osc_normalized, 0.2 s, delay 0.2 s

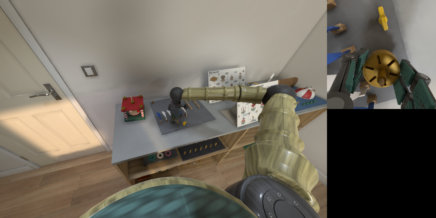R 621 -305 871, -1 0 -100, -79 61 0, 56. Base. Head -21 42. Camera 128 -31 1488, 69 -26 -68, -35 -94 0

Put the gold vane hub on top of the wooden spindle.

[0.176, 0.190, 0.152, 0.000, 0.000, 0.000, 0.06, 0.000, 0.000, 0.000, 0.000, 0.000]
